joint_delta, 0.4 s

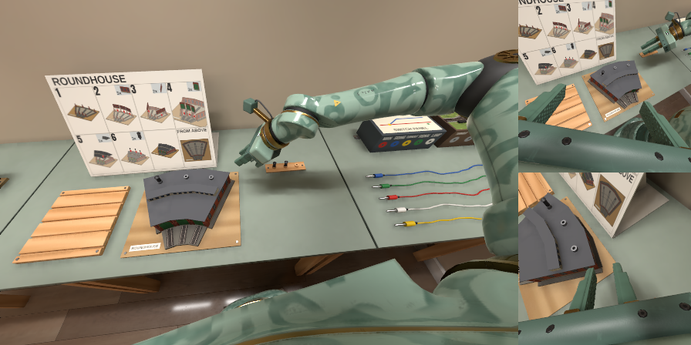R joints 104 43 -108 120 -124 44 19, 479 -56 115, 35 55 -76, 85 -53 0, 26. L joints 69 123 -44 132 -53 62 -54, 337 348 324, 54 -55 -64, -71 -70 -1, 110. Torso joints 325. Base. Camera 144 -19 474, 59 -16 -79, -25 -97 0

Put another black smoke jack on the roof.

R516671456528593468346500 L499500497502499497500500 T502 B500500500
